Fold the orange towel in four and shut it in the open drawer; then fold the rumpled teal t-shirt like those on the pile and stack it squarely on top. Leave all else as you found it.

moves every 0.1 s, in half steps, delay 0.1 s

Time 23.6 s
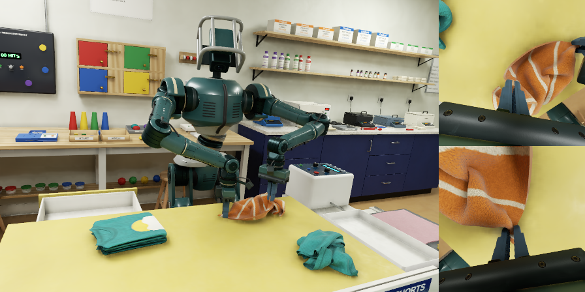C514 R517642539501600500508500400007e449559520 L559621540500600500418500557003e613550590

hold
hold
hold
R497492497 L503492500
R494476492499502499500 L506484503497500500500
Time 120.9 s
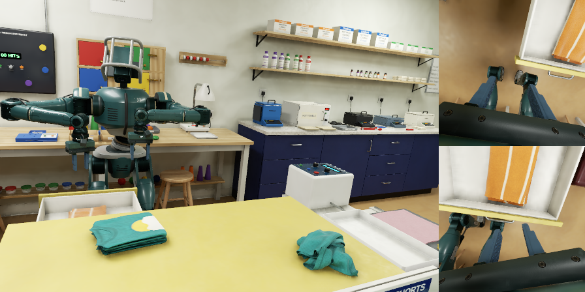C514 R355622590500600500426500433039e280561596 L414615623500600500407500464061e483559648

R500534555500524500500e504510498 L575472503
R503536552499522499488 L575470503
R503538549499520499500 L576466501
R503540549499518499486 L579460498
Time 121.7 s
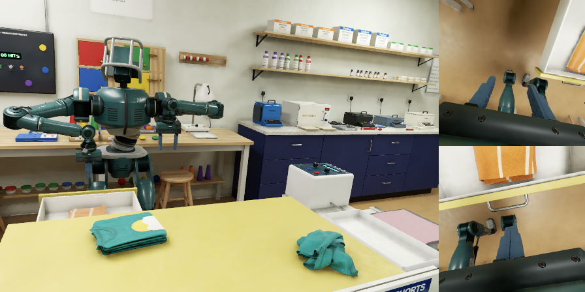C514 R355642612501600496408500461000e283572595 L448599622499600500407499464061e501553675

R502562510493508496500 L535484498
R502568504493502496500 L528486497
R500574503493500496500 L523490497
R501574501493500496500 L516492498
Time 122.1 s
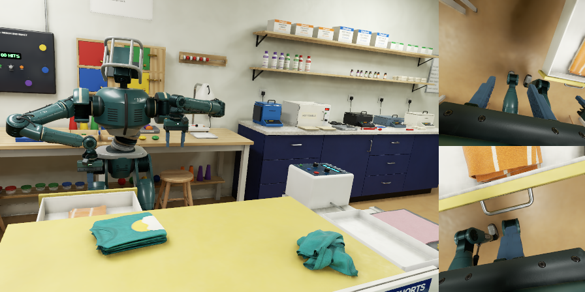C514 R356657614504599490407500464000e285581596 L455596622499600500407500464061e502553679

R501558501494500497500 L508496500
R500536500
R500516500
hold
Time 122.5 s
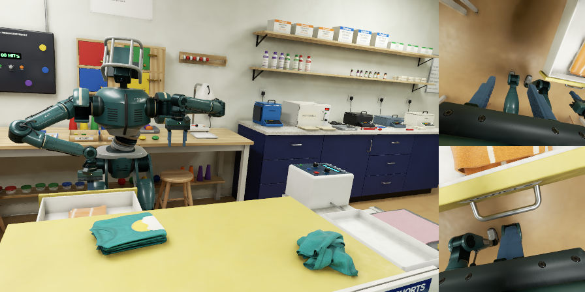C514 R356666614505599488407500464000e286586597 L456595622500600500407500464061e502552680

hold
R500500500
R500500497
R501500493497500500500
R505500486
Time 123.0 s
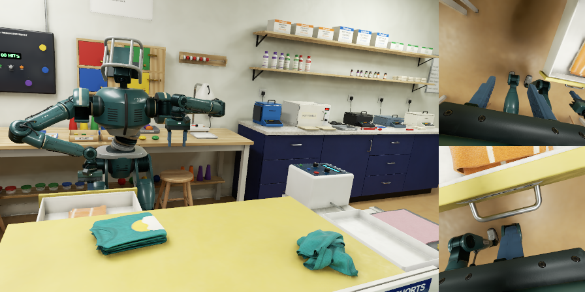C514 R356666613505599487407500464000e286586597 L456595622500600500407500464061e502552680

R509502476496500499500
R515502464494500497500e510490493
R517502459494500497500
R520502453493500496500
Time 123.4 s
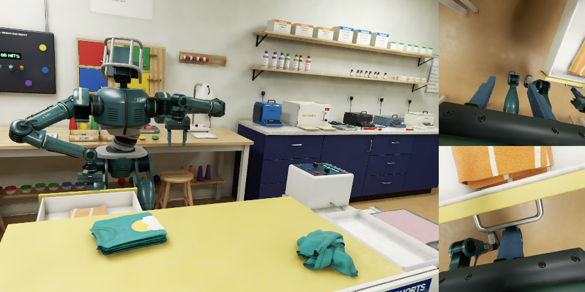C514 R358666607506599484407500464000e288584596 L456595622500600500407500464061e502552680

R521502449491500497500
R520502447491500497500
R520502447490500496500 L501500499
R521502446490500496500
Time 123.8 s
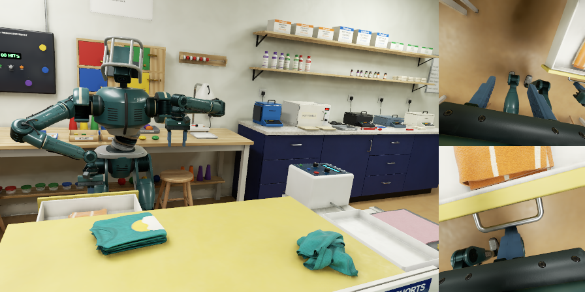C514 R362667598508598480407500463000e290584594 L456595622500600500407500464061e502552680

R520500447490500496500
R521500446490500496500
R520500447490500496500
R521500446489500497500
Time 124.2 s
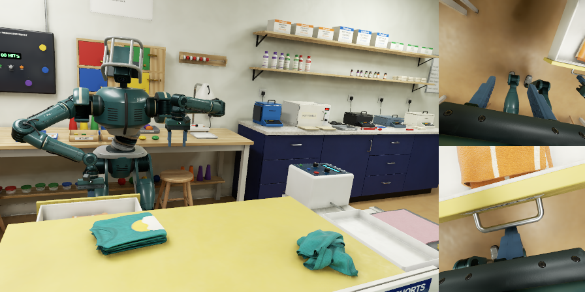C514 R366667588510596475407500463000e292583593 L456595622500600500407500464061e502552680

R520500447489500497500
R521498446489500495500
R521498446489502495500
R520498447489502495500
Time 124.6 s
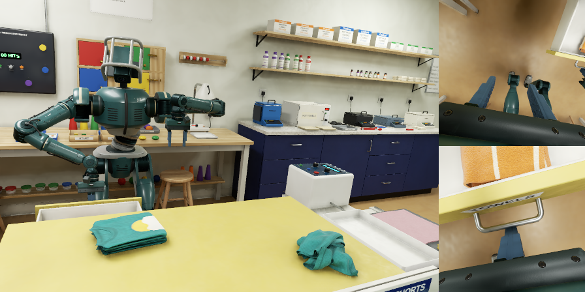C514 R370667579512594468407500463000e295584592 L456595622500600500407500464061e502552680

R520498447490500496500
R521498446489500497500
R521498446489500497500
R520498447490500496500
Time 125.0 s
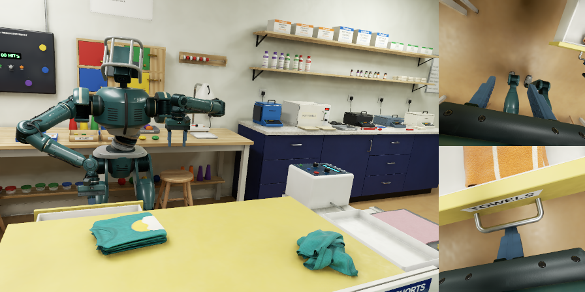C514 R374667569514592463407500463000e298584591 L456595622500600500407500464061e502552680

R520496447490500496500
R520496447491500497500
R521496449491500497500
R521496449493502496500
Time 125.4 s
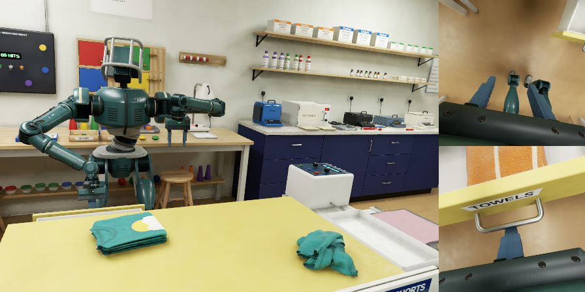C514 R378668560516590459407499463000e302584590 L456595622500600500407500464061e502552680

R521498449493500496500
R521498449491500497500
R520496450491500497500
R520496453493500496500
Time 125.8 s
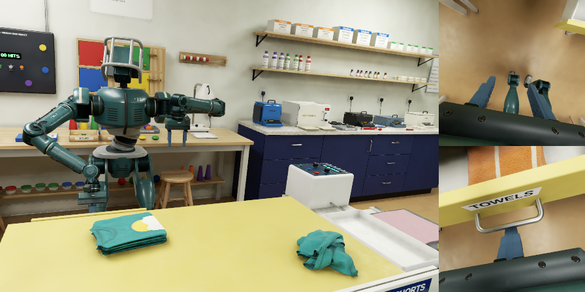C514 R382668551517588455407500463000e307585589 L456595622500600500407500464061e502552680

R516496463
R511496474496500499500
R507496484
hold
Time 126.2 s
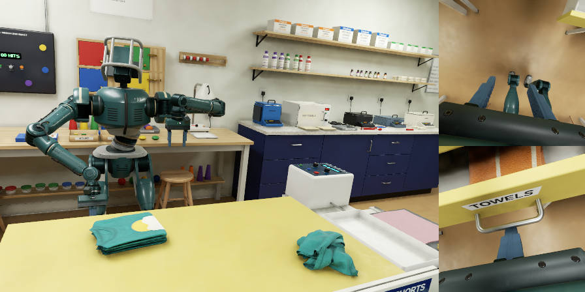C514 R384668546518587454407500463000e309585589 L456595622500600500407500464061e502552680

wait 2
R503496491
R504496490
R505496486
R507496484
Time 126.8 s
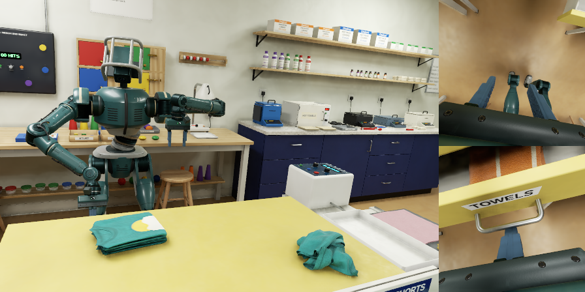C514 R384668545518587454407500463000e310585588 L456595622500600500407500464061e502552680

R508496483496500499500
R507496481
R507496481
R507496481
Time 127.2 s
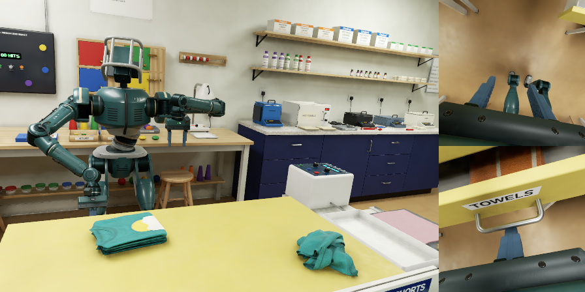C514 R385668543518587453407499463000e311586588 L456595622500600500407500464061e502552680

R507496481
R508496483497502497500
R508496483
R507496481
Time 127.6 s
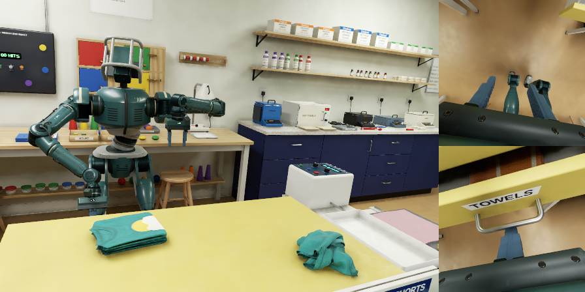C514 R386668540518586453407500464000e313586588 L456595622500600500407500464061e502552680

R507496481
R507496481496500499500
R507496481
R507496484
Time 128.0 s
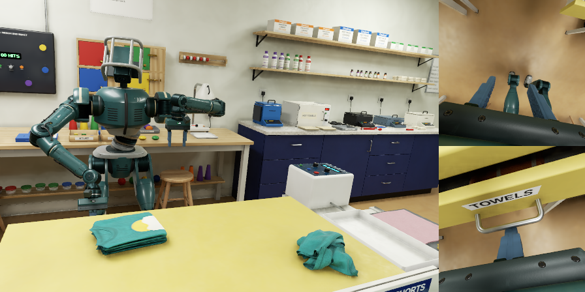C514 R387668538519586452407500464000e314586588 L456595622500600500407500464061e502552680

R507496484
R507496481
R507496481
R507496481
